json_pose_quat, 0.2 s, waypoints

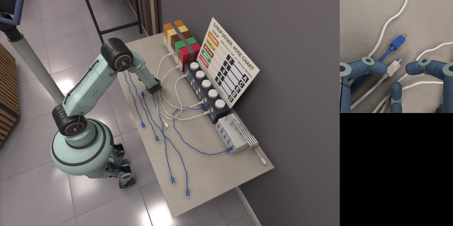R 476 245 28, 19 64 -74, 94 11 34, 32, tips 0 -24 133, 21 12 132, -20 12 133. Base. Camera 246 -564 1086, 20 45 -87, 91 -40 -1
{"arm": {"position": [0.476, 0.245, 0.028], "rotation": [0.133, -0.577, -0.734, -0.333], "gripper": 0.032, "thumb": [0.000, -0.024, 0.133], "index": [0.021, 0.012, 0.132], "middle": [-0.020, 0.012, 0.133]}, "base": [0.000, 0.000, 0.000]}

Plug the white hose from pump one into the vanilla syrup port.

{"arm": {"position": [0.478, 0.251, 0.013], "rotation": [0.132, -0.577, -0.733, -0.334], "gripper": 0.031, "index": [0.020, 0.012, 0.132]}}
